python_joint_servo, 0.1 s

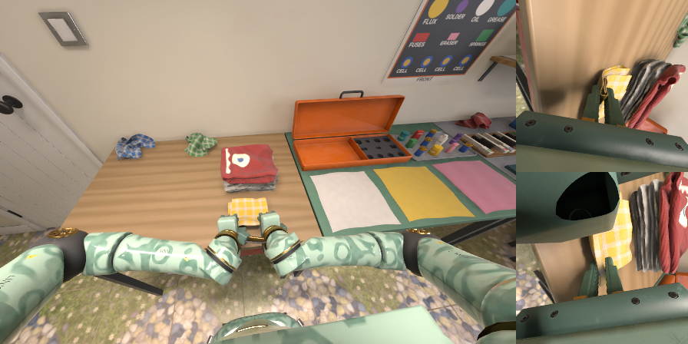R joints 40 31 -83 122 21 -98 23, 409 -58 811, 71 15 -69, 70 0 71, 12. L joints 60 23 -104 117 31 -104 46, 417 27 812, 72 -13 -68, 69 1 73, 9. Torso joints 315. Base. Head -8 48. Camera 153 -11 1349, 66 -9 -74, -14 -99 0
right.servo_j([0.701, 0.536, -1.448, 2.128, 0.368, -1.708, 0.409])
right.gripper.move(0.012)
left.servo_j([1.054, 0.401, -1.809, 2.047, 0.548, -1.819, 0.801])
left.gripper.move(0.009)
torso.move(0.315)
base.move(0.000, 0.000, 0.000)
head.move(-0.139, 0.837)

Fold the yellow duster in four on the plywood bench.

right.servo_j([0.702, 0.536, -1.446, 2.129, 0.371, -1.709, 0.408])
right.gripper.move(0.018)
left.servo_j([1.055, 0.401, -1.807, 2.047, 0.550, -1.820, 0.800])
left.gripper.move(0.018)
